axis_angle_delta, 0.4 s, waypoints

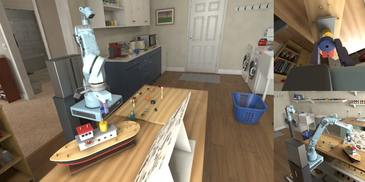R 429 -355 1067, 2 1 -100, 87 -50 1, 34. Base. Camera 840 -836 1390, -40 83 -39, 91 41 -6

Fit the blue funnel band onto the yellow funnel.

position: -0.2 -1.9 -1.7; rotation: -0.90 -0.42 0.08 0.1; gripper: 2.5
base: 0.0 0.0 0.0
